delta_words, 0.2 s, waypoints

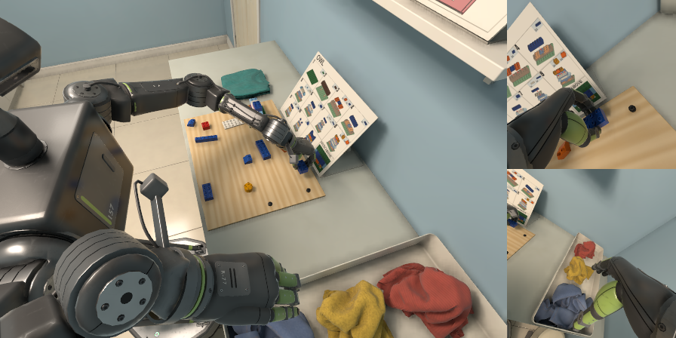R -20 407 84, 0 100 0, 99 0 16, 96, tips 15 -12 123, 21 106 124, 4 106 125, -13 107 122, -28 104 102. L 154 753 574, 0 100 -1, -95 0 -32, 26, tips 15 -28 124, 23 -69 125, 6 -68 125, -10 -40 60, -21 -39 54. Base. Camera 820, -2 80 60, 100 3 0

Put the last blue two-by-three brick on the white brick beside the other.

R right 0 tipaway 0 L left 19 up 23 away 40 tipaway 0 close 15t503469488i498515496m499516494r500499498l500499498 B500500500
